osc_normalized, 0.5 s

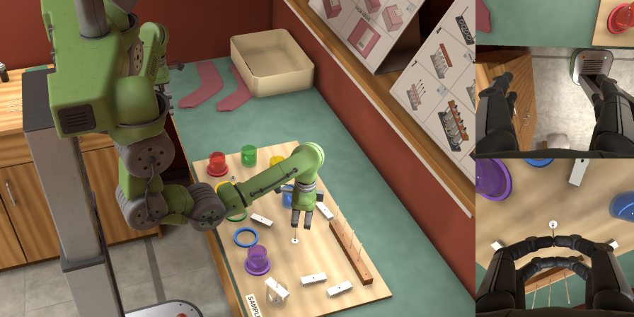R 507 -135 95, 1 1 -100, 50 87 1, 0, tips 18 -8 130, 18 6 130, -18 6 130, -18 -6 130. L 216 456 205, 0 0 -100, 0 -100 0, 126, tips 18 74 147, 18 -74 147, -18 -74 147, -18 74 147. Base. Camera 15 -1151 1301, 21 73 -65, 96 -29 -2

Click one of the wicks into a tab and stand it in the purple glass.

[0.004, -0.003, -0.045, 0.000, 0.000, 0.000, 1.00, 0.000, 0.000, 0.000, 0.000, 0.000, 0.000, 0.000, 0.000, 0.000, 0.000, 0.000, 0.000, 0.000, 0.000, 0.000, 0.000, 0.000, 0.000, -1.00, 0.000, 0.000, 0.000, 0.000, 0.000, 0.000, 0.000, 0.000, 0.000, 0.000, 0.000, 0.000, 0.000, 0.000, 0.000]
